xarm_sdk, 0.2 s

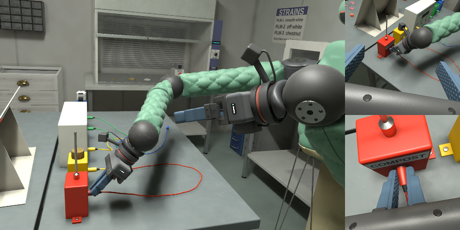R 959 -282 61, 62 -21 -76, -33 -94 0, 13. L 861 25 362, 20 -91 -37, -98 -19 -7, 110. Camera 1222 410 512, -58 -76 -28, -81 58 7
right.set_servo_cartesian([959.4, -281.9, 61.4, -179.9, -40.8, -19.3])
right.set_gripper_position(101)
left.set_servo_cartesian([861.0, 24.9, 362.3, -168.8, -68.1, -89.7])
left.set_gripper_position(850)

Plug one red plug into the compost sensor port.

right.set_servo_cartesian([958.5, -282.1, 62.3, -180.4, -40.4, -19.0])
right.set_gripper_position(255)
left.set_servo_cartesian([861.0, 24.9, 362.3, -169.0, -68.0, -89.5])
